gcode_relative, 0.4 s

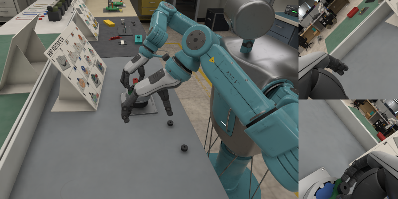R 547 -86 951, 0 -1 -100, 97 25 0, 26, tips 15 26 124, 24 67 126, 6 67 125. L 540 232 1061, 1 0 -100, -100 0 -1, 96, tips 15 12 123, 21 -106 124, 4 -106 125. Base. Camera 620 642 1409, -16 -80 -58, -99 17 3

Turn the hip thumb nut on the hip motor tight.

T1 G91 G1 X-0.2 Y0.3 Z0.4 A0.1 B-0.1 C41.3 S25.2
